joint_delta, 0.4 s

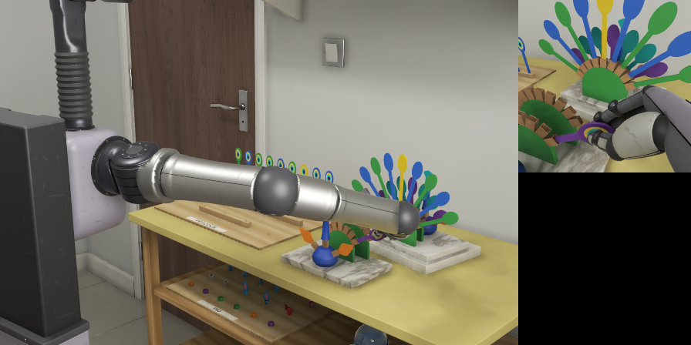R joints 108 84 48 64 -9 -49 -33, 503 -453 106, 20 72 -66, 97 -21 7, 0, tips 13 36 104, 20 44 105, 5 44 105, -8 36 47. Torso joints 731. Base. Camera -810 -1106 660, 77 58 -27, 60 -80 -1

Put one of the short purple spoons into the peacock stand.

R496507496544502541496501t506535476i495480489m499482488r500500500 B500500500
